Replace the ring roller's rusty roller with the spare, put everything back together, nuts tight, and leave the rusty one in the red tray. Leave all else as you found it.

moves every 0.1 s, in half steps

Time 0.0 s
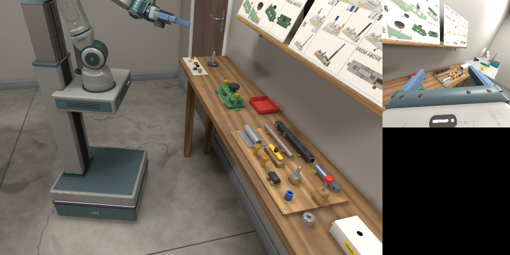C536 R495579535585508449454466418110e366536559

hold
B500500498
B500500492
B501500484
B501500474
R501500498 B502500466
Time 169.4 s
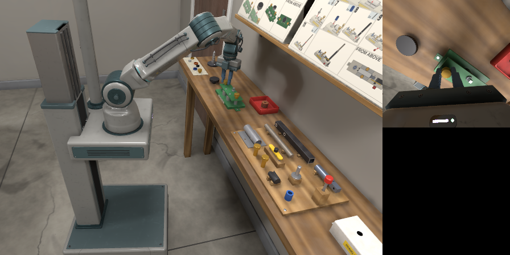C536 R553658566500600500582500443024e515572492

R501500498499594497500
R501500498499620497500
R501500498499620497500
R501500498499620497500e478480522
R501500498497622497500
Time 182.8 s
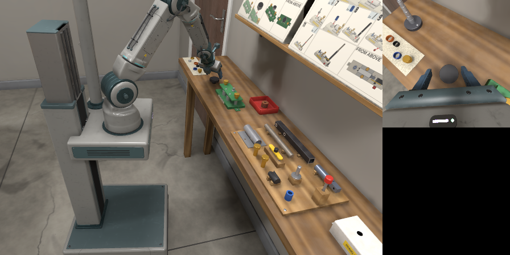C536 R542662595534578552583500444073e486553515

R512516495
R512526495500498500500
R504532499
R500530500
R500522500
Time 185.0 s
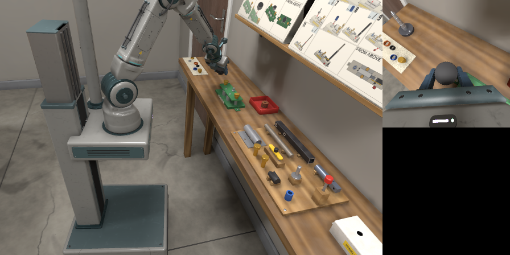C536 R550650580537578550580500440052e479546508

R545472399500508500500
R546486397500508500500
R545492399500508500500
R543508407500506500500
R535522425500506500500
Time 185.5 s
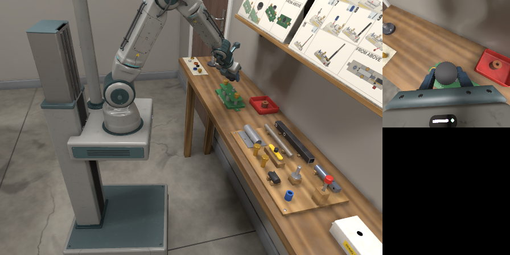C536 R561648555540578547576500435052e480544494

R521528454
R509522480
R501514496
hold
R500502500
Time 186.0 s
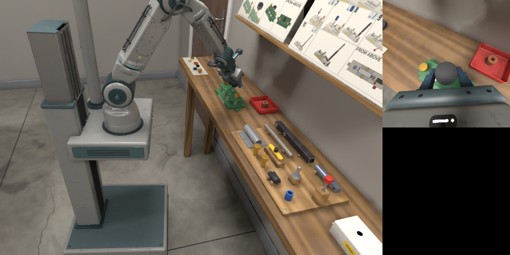C536 R563652551541578547575500434052e485546489

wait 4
R501504498
R501508496
R501514496
R501514498
R498514499
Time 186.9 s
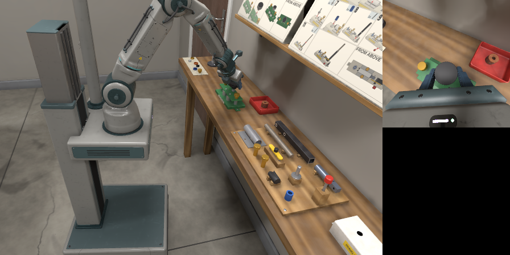C536 R563655550541578547575500434052e488547487

R500514500
R502514501
R500510500
hold
hold
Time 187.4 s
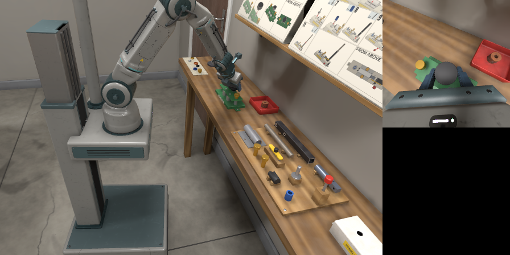C536 R563657550541578547575500434052e490549485

hold
R500502500500502500518
hold
hold
hold
R502492501
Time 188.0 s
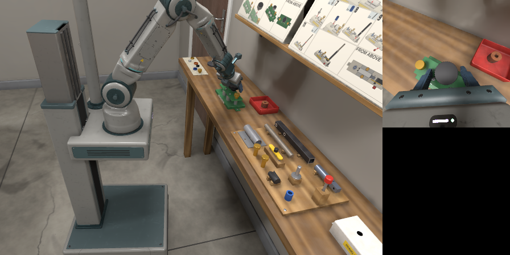C536 R563658550541578546575500433070e491549484

R502478501
R498462499500498500510
R495450496
R488442486500500500522
R474434470
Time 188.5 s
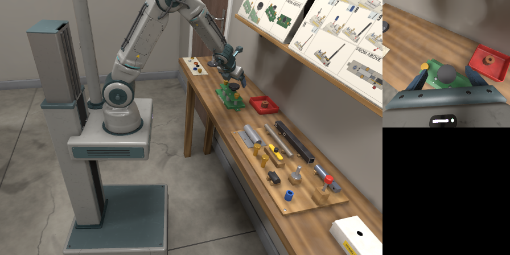C536 R562648549541578547575500434100e481543490

R458440453500500500510
R450458440
R453480445
R467492460
R480498479
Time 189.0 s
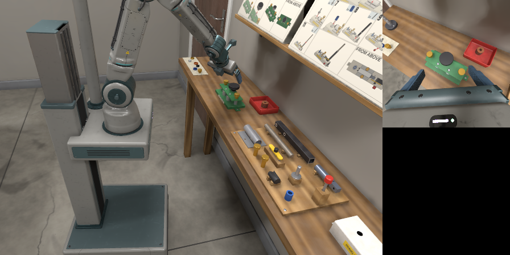C536 R551639537541578547575500434110e464536485

hold
hold
hold
hold
hold
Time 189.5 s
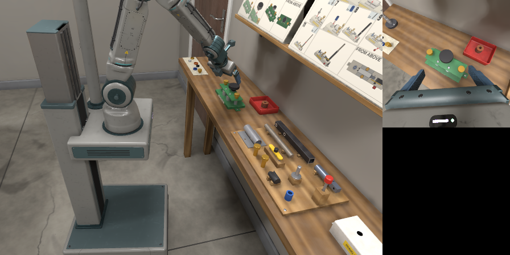C536 R550639536541578547575500434110e463536485

hold
hold
hold
hold
hold
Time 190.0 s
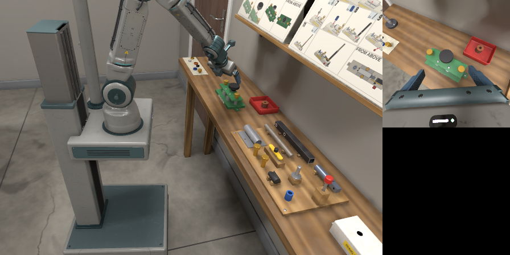C536 R550639536541578547575500434110e463536485

done
